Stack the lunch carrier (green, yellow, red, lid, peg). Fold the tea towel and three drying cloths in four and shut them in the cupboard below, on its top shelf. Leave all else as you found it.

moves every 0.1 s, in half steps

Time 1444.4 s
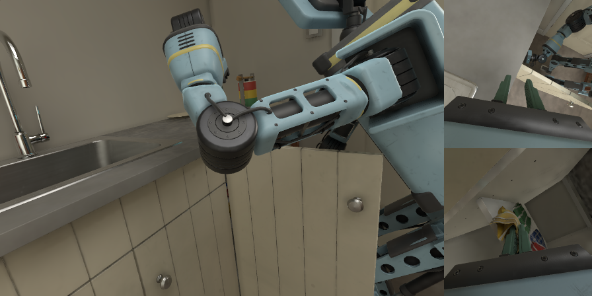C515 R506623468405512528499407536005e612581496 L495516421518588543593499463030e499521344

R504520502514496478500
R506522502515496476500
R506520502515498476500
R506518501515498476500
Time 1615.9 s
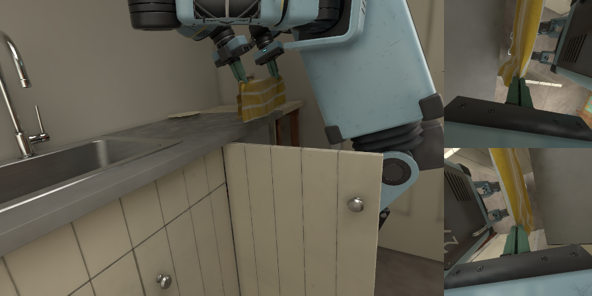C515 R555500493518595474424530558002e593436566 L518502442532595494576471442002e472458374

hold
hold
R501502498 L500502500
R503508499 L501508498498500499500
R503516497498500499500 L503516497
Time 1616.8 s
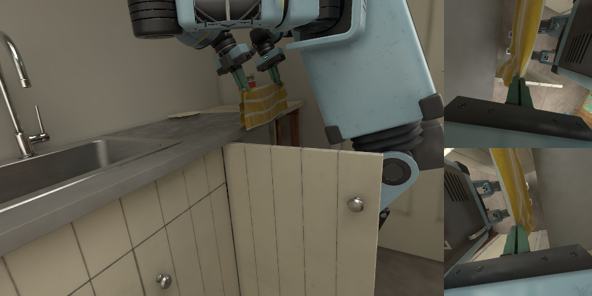C515 R556508492520594472425533557002e591441567 L519509441534594492576467443002e472463374

R497544501499500497500e487518499 L497544503499500497500
R493544506499500497500 L491544505499500497500
R488540508 L488542508499500497500
R483532514497500497500 L484532513497500497500
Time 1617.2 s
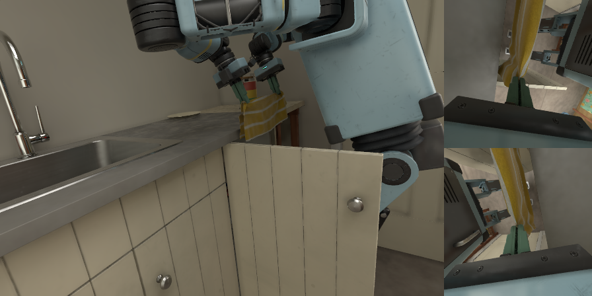C515 R555517492522593471425535557002e588446567 L518519442536593491575465443002e472468374

R479524519497500497500 L478522517497500497500
R474520521497500497500 L474518521497500497500
R471516522497500497500 L472516521497500497500
R471516522495500496500 L471514522495500496500
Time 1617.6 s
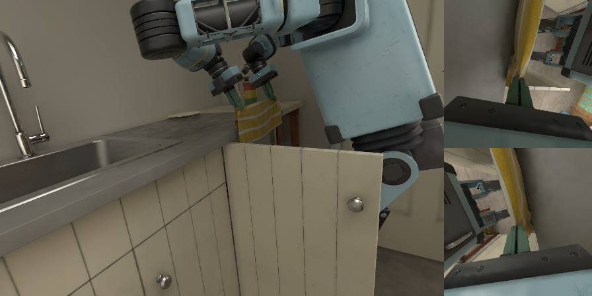C515 R549521497524592469426538556002e587451567 L512523446539591489574462444002e471470378

R473516523495500496500 L471514522495500496500e497502523
R473514523497500497500e489508495 L473514523497500497500e498500521
R471514522499500497500 L471514522499500497500
R470512524499500497500 L468512523499500497500
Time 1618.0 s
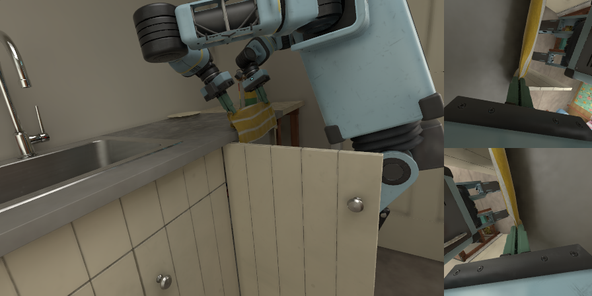C515 R543525502527590467427542555002e585454567 L506526451542590486572458445002e471471383

R469512526499500497500 L467512525
R469510526 L469510526498500499500
R467510525 L469508526
R467508525500500500500 L467508525
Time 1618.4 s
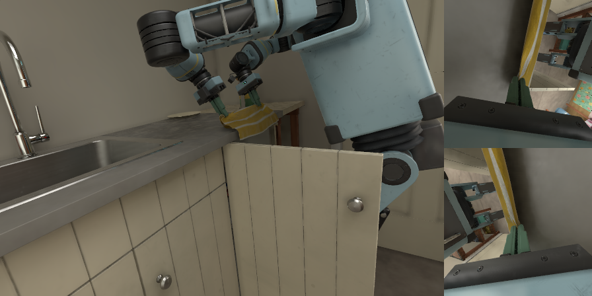C515 R536527507528590466428543554002e583457566 L499529457543589485572456446002e471473388

R467510525e486506492 L467510525500500500500
R469510526e484504491 L467510525
R469510526e484508491 L467508525
R469510526499500497500e484510491 L470508524500500500500
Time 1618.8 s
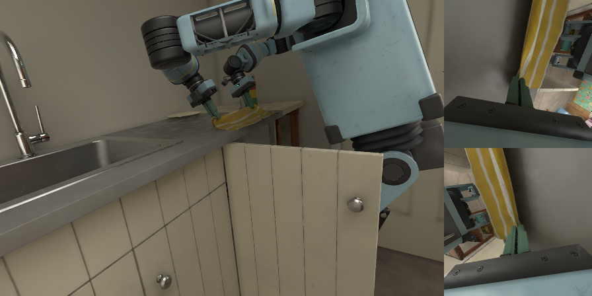C515 R529529513529590466428544554002e580458564 L492531463543589485572456446002e471474394

R469508526 L470508524
R473508523500500500500 L471508522
R474508521 L474508521e503496523
R474508519502500501500 L476508520
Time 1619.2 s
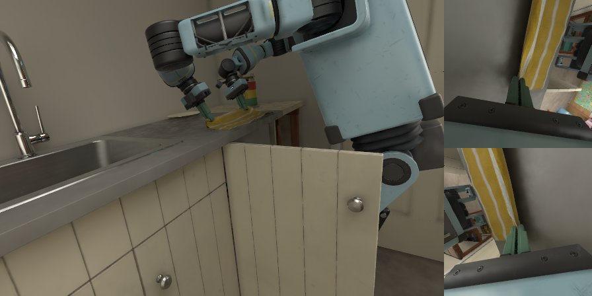C515 R523531518529589465429544554002e576460562 L486533467543589485572456446002e471474399

R476508520 L474506519
R476508520 L476508520
R476506520 L476506520
R476506520501500503500 L476506520
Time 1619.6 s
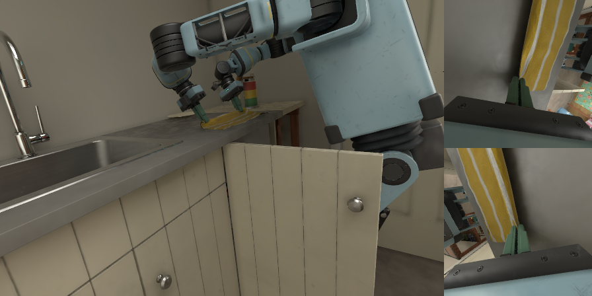C515 R517532522529589466429544554002e573463560 L480534472543589485572456446002e472475405

R476508520 L476508520501500503500
R476508520 L476508520
R476508520 L474506519
R477506518e481502483 L478506517
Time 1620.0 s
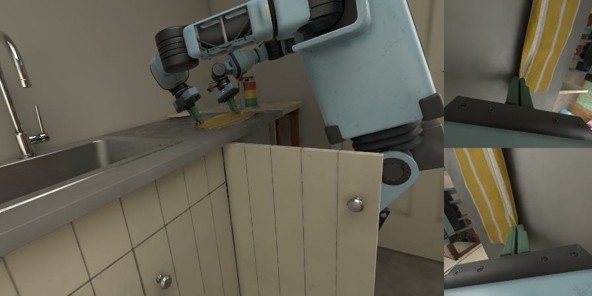C515 R512534527528590466428543554003e570465557 L475535476543589486572457446002e474475411

R480504516 L481506514
R486502512502500501500 L487504510
R493504506 L492504508
hold
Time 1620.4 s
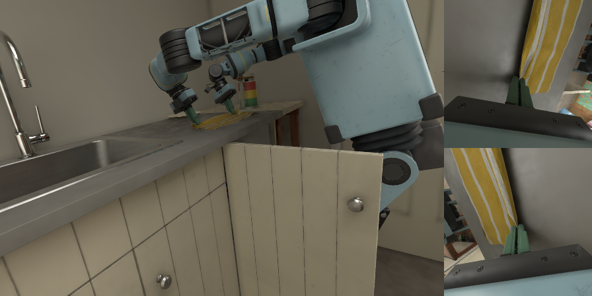C515 R509535529528590466428543554003e567465554 L472536479542589485572457446002e475476415

hold
hold
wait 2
L500498500
hold
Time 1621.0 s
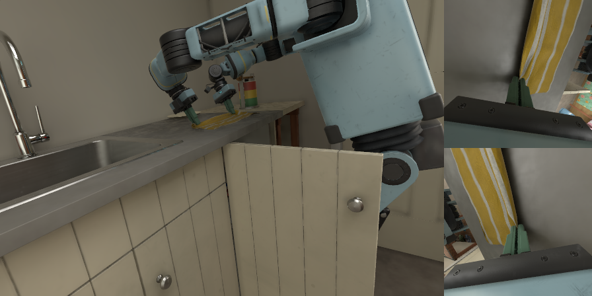C515 R509535529528590466428543555003e567465554 L472536479542589485572457446002e475476415

hold
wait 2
R499500502500500500510 L498500499500500500510
R497500501500500500506 L497500501500500500506
R497500501500500500505 L499498502500500500504
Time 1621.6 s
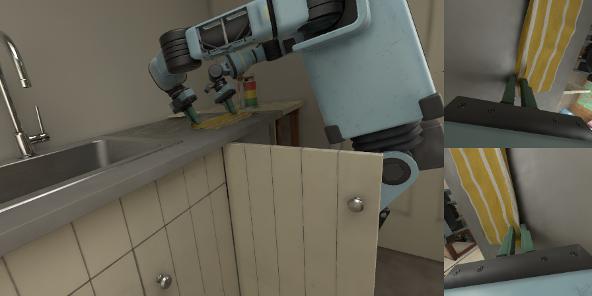C515 R509535529528590466428543555013e567465554 L471536479542589486572457446012e475476415

L499498502
R497498501500500500513 L497498501500500500510
R495498502 L496498505
R492502508502500501500 L493500506502500501500
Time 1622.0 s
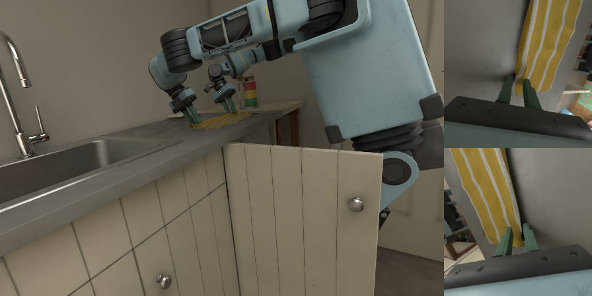C515 R508534529528590466428543555022e567465554 L471536479542589486572457446022e475476416

R487502510503500503500 L487500510503500503500
R483502514502500505500 L484500513503500503500
R480500516504498506500 L482498516504500506500
R481496518508498508503 L480496516505498509500
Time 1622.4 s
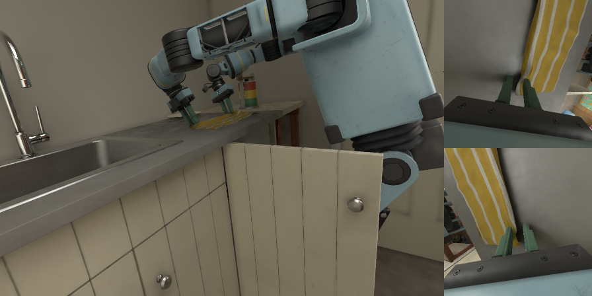C515 R505534532525591468427540555022e565466553 L468536482540591488573461445022e476475418

R483486514508498512500 L486486512508498512500
R484476513511498515500 L491476507512496514504e488476473
R487470510511496515500 L493472506513496516500
R491474507512496514500 L497474503511496515500
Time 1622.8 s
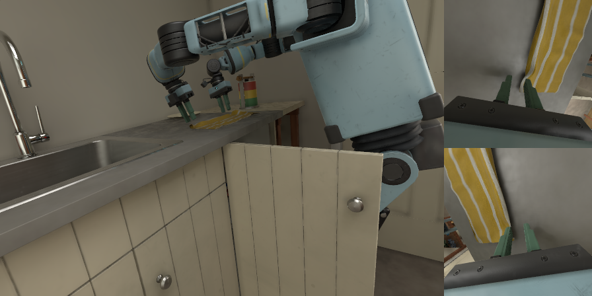C515 R501530535516596476422528556025e567461554 L465531484530595496578473444026e474471414

R493482506507498509500 L497482503507498509500
R496490505504500506500 L497490501505498504500
L499496502
R498498499
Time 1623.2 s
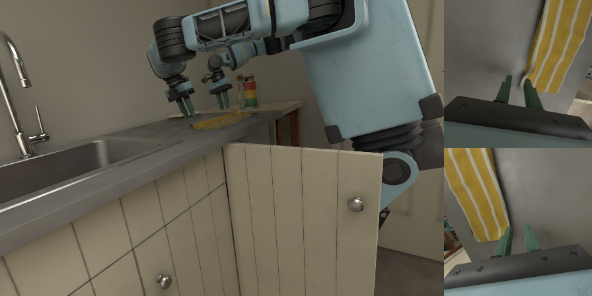C515 R500527536511597480420521556025e569459556 L465529484526597500580479444026e473469410

hold
hold
R501500498500496500500 L504500500499498502500
R497498497499492502505 L510498498501494503504
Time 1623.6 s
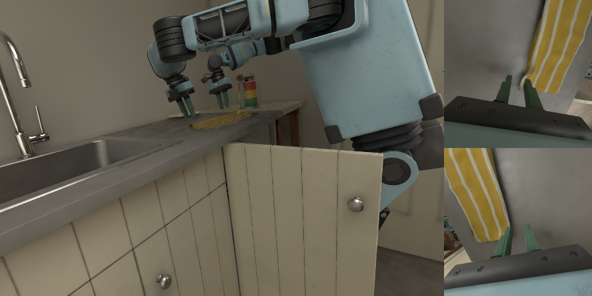C515 R500527536512597480420521556025e569459556 L465529484525597500581479445026e473469410

R495494491500486504500e495490496 L521494496503488503500
R491492485501482507504 L533492494505480504504
R491490481501476509500 L540490493506474507500
R489490480501472509504 L542488494508472508504
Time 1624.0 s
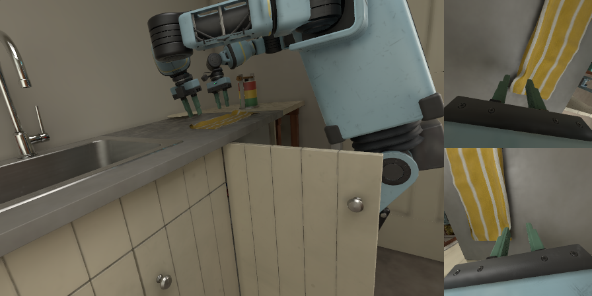C515 R499525533510598481412517544034e568457555 L472527483521598506588484456034e471469404

R488490482501472509500 L546488494508472506500
R487490479501472509504 L547488492507470505504e494486467
R487488479501470509500 L544488493506470507500
R489488480502470510504 L544488493508470508504
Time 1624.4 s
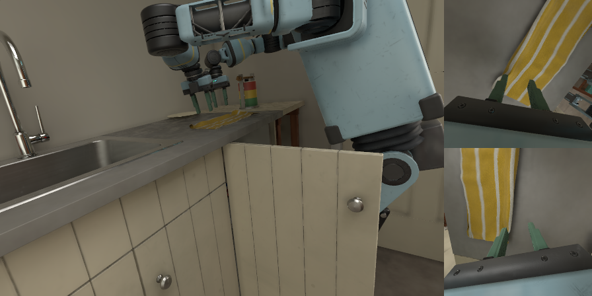C515 R496523528507598484403511523042e566457553 L482524482513598515597491476042e470466396

R488488482502472510500e495486491 L544488493508470508500
R487490479501472509504 L544488493506470507504
R487492479499472508500 L542490494506470507500
R492498479499472506500 L541496496507470505500
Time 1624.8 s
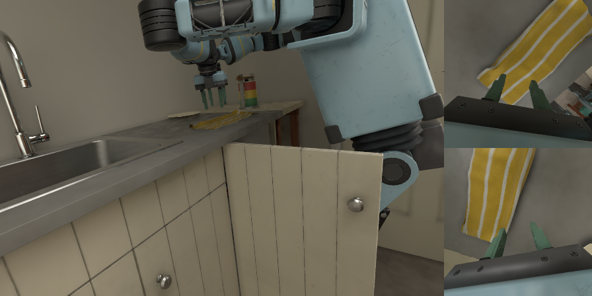C515 R493521524503599486400504502050e565455551 L491522480503597522600498498050e470464393

R494498478499470506500 L533498503505470504500
R497504477498468504505 L527504509503470503504
R499510478497470501500 L521510511504470502500
R499510476498470499500 L521512513504468502503
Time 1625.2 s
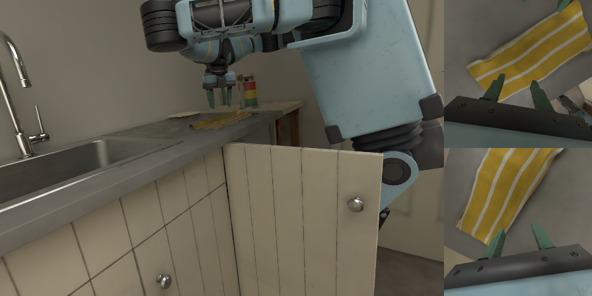C515 R493521520504599485402501482055e563457550 L497522482495597525598500518054e470465397

R498510475498468499500 L519512512504468502500
R499512476498468499504e486504483 L521510513504470502500
R502512475498470499500 L518512514504468502500
R499510476498470499500 L518512514504468502504e505502535
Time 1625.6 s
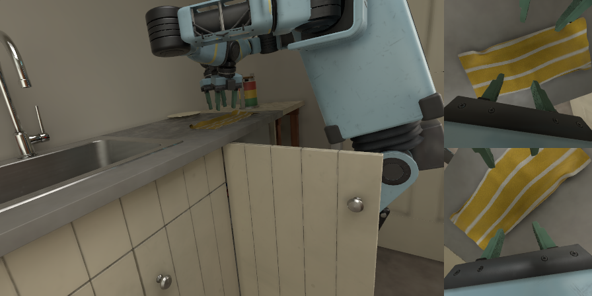C515 R492524514508599485409501459059e560458546 L501524484488596526591501541057e471466403

R499512476498470499500 L521512513504470502500
R499510476498468499505 L519510512504468502500
R500508478498468499500 L519510512504468502500
R501512477498470499500 L519512512504470502505
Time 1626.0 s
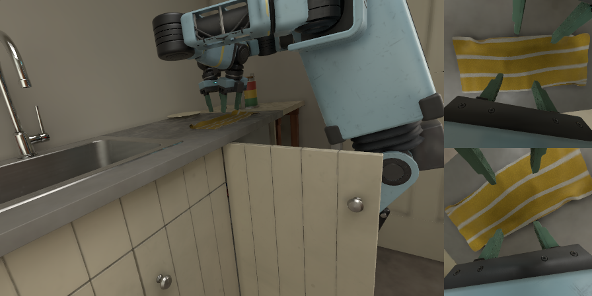C515 R492526509512598486421501438064e557461543 L506527487481595524579500561061e473468411

R500512478498472499500 L519512512504472502500
R500508480498476499500e488502482 L515510511504474502500
R499506487498482499500 L510506507501482503500
R499502493500490500503 L506504502500492500500
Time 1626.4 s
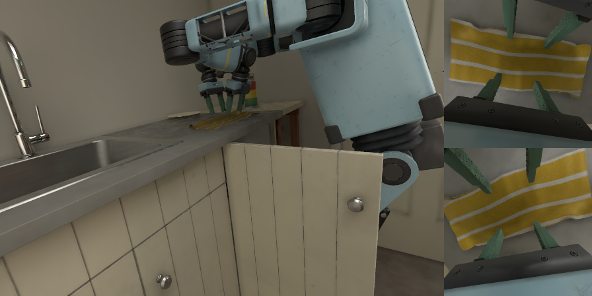C515 R492528504515598488436500423064e555462539 L509529490474594522564500577066e475470418

L502504501500496500500
hold
hold
hold
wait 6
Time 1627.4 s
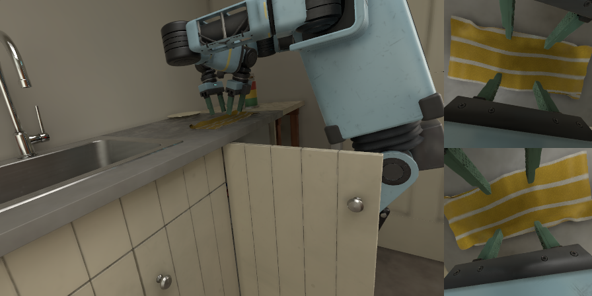C515 R492528504515598488437501422067e555462539 L510530490474594521563500578066e475471418

L500502500
R500504500 L502504501
R503510499500498500500 L502510501
R504516500500496500500 L501516503500498500500
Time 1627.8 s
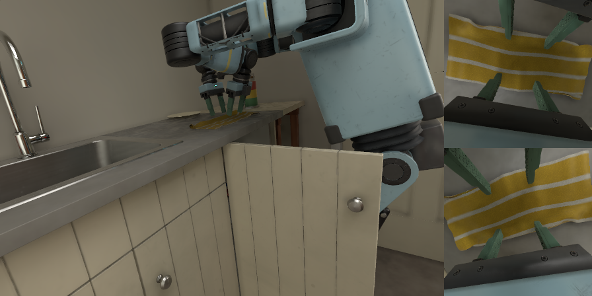C515 R493530504515598488438500422067e554463539 L510531490474594521563500578066e476471419

R504520500500496500500 L503520503500496500500
R503522497500496500500 L503522503500496500500
R503520497 L501520503500496500500
R503518497500498500500 L501518503
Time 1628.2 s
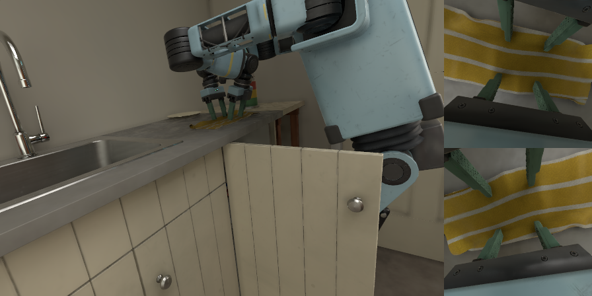C515 R494534504516598489440501420067e555465539 L510535491473594520560500580066e476474420

R503512499500498500500 L501512503500498500500
R500508500500498500497 L502508501
R500502500500500500496
hold
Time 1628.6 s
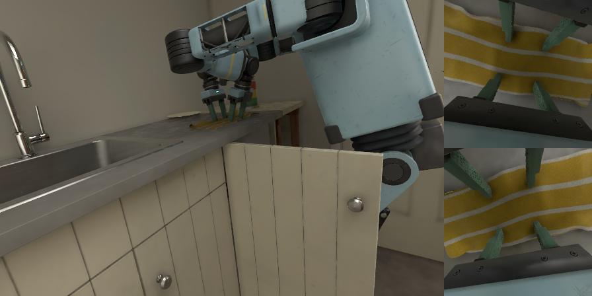C515 R494536504516598489440501420063e554466539 L511537491473594520560500580066e477476420

R500500500500500500503
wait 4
R500502500 L499502502
R500504500 L499504502
R502506501
R502508501 L497506501
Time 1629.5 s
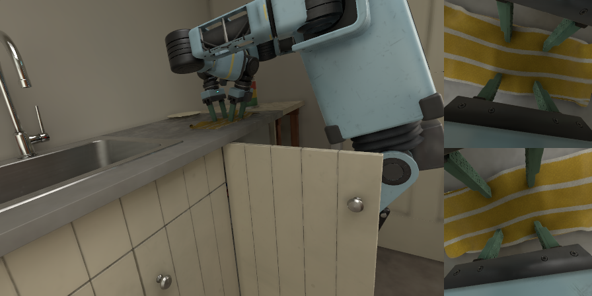C515 R494536504516598489440500420066e555466539 L511537491473594520560500580066e477476420

hold
hold
hold
hold
hold
R500506500
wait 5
R503508499498500499490 L497506501500500500490
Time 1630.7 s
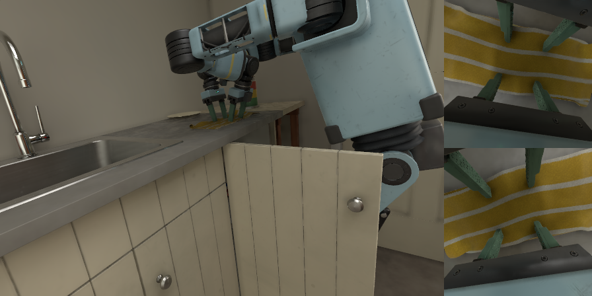C515 R494536504515598489440500420066e555467539 L510537491473594520560500580066e477476420

R503508499498500499490 L497508501500500500490
hold
R500508500501500498503 L498508499500500500503
R500508500500500500495 L498508499500500500494
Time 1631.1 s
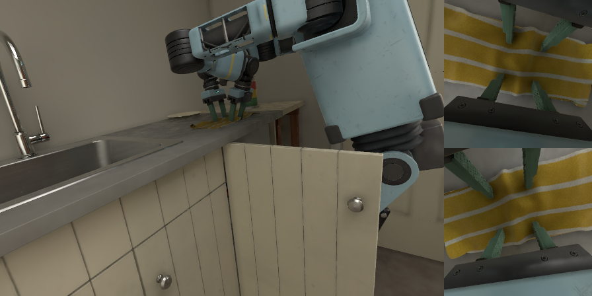C515 R494536503516598488440500420059e555467539 L510537491473594521560500580057e477476420

R500508500500500500490 L498508499498498499490
hold
R500508500500498500504 L499506502500500500503
R500508500500498500496 L497506501500500500495
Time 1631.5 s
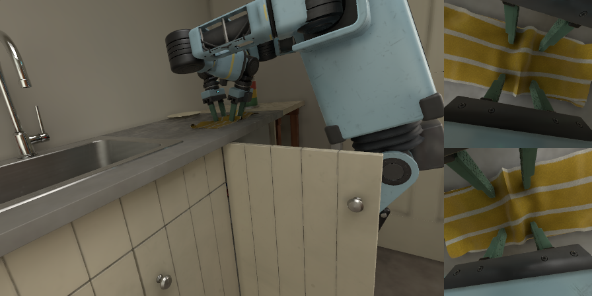C515 R494536503515598489441500420053e555467539 L510537491473594521559500580051e477476420

L498508499498500499490
hold
L498508499500500500504
R502508501499500497490 L498508499500500500496
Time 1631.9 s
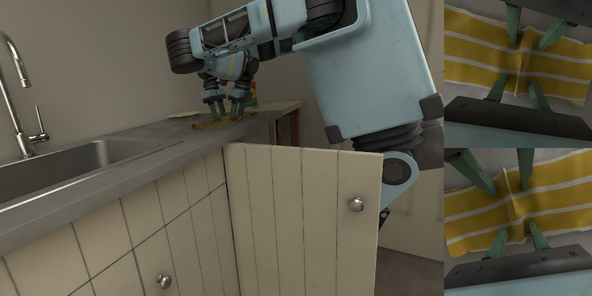C515 R494536503515598489441500419039e555467539 L510537491473594521559500580046e477476420

R502508501499500497490
R500508500500500500504
hold
R502508501500500500490 L497508501498500499490
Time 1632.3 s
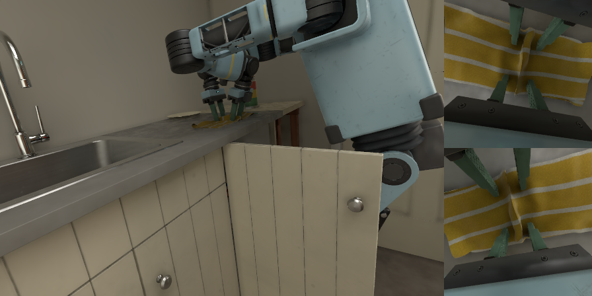C515 R494536503515598488441500420038e555467539 L510537491473594521559500580032e477476420

R502508501501500498490 L497508501498500499490
L500508500500500500504
R500508500498500499503
R500508500498500499495 L498508499500500500490
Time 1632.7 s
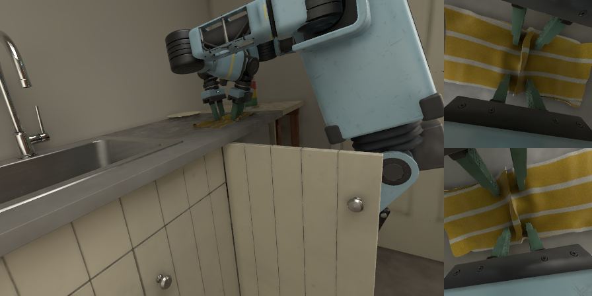C515 R494536503515598488441500420033e555467539 L510537491473594521560500580033e477476420

L497508501498500499490
R502510501 L497508501498500499495
L498508499500500500503
R502508501500500500490 L498508499500500500493
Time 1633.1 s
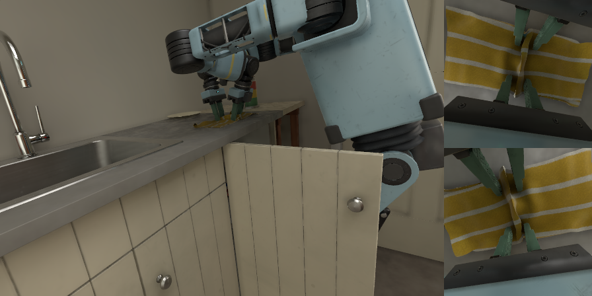C515 R494536503516598488441500420019e555467539 L510537491473594521560500580025e477476420

R500508500500500500490 L498508499498500499490
R500508500501500498503
L497510501500500500503
R500510500500500500490 L497508501500500500495
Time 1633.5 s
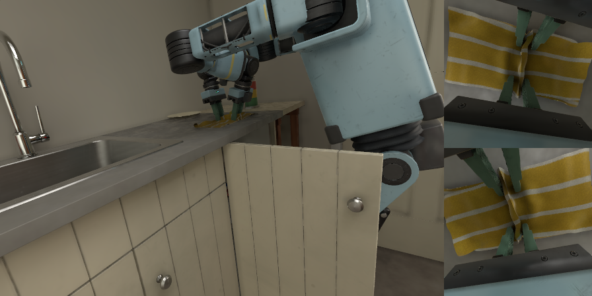C515 R494536503516598489441500420019e555467539 L510537491473594521560500580019e477476420

R500510500500500500490 L498508499498500499490
L498508499498500499490
R501508503498500499503 L498508499500500500490
hold
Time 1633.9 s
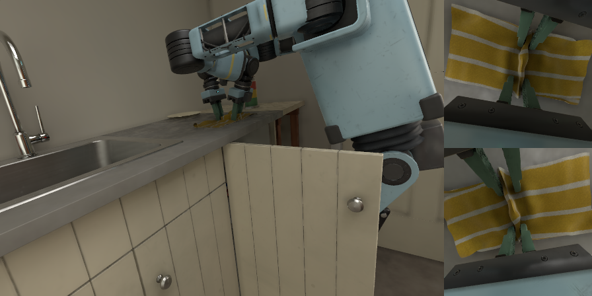C515 R494536503515598488440499420014e555467539 L510537491472594521560500580018e477476420

R502510501501500498500
L498510499
R502508501 L498510499498500499503
hold
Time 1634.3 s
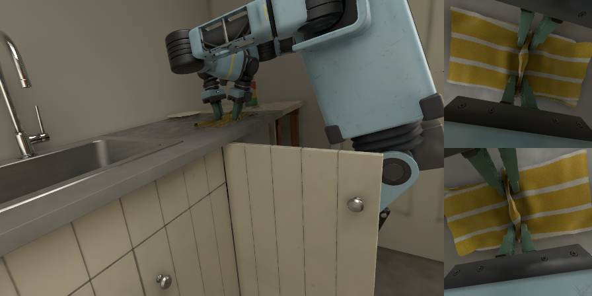C515 R494536503516598489440500420014e555467539 L510537491472594521560500580013e477476420

L500508500
hold
hold
hold
hold
R502510501
hold
hold
R502508501
L498510499
hold
L500508500
R502510501
hold
hold
R502508501
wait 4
R502510501
hold
hold
R502508501
hold
hold
hold
R502510501
hold
hold
R502508501
hold
hold
hold
R502510501
hold
hold
R502508501
hold
hold
hold
R502510501500500500493 L498510499499498497494
R502510501500500500493 L498508499499498497494
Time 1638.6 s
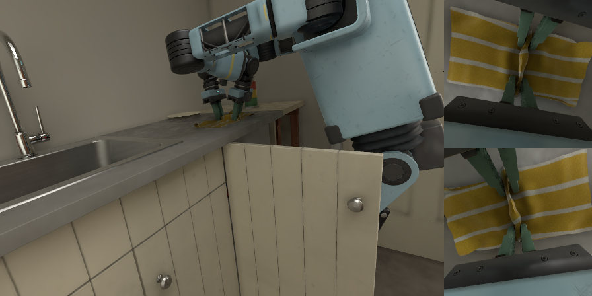C515 R494536503515598489440500420013e555467539 L510537491473594520560500580011e477476420

R502508501501500498494 L500508500500500500500
hold
hold
R499510502498500499500 L498510499
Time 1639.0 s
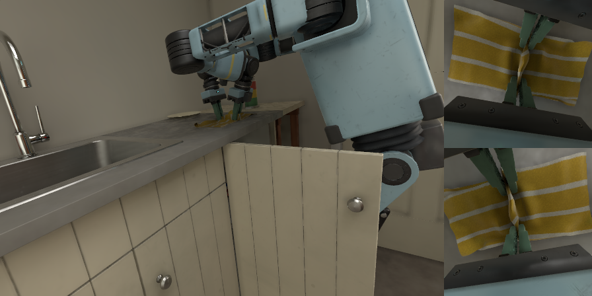C515 R494536503516598489440500420006e555467539 L510537491472594521560500580007e477476420

hold
L500508500
hold
hold
R502508501 L498510499
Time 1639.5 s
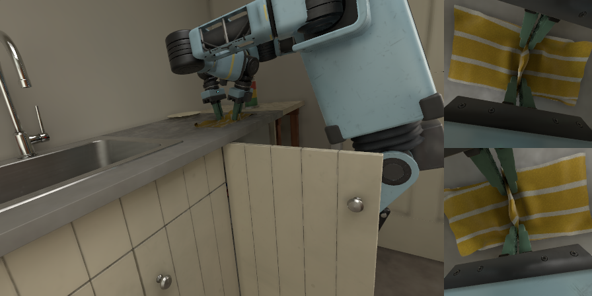C515 R494536503516598488440500420006e555467539 L510537491472594521559500580007e477476420

hold
R499508502 L498508499
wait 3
R500510500
hold
hold
L498510499
hold
R499508502
hold
R500510500 L498508499
hold
hold
R499508502
hold
hold
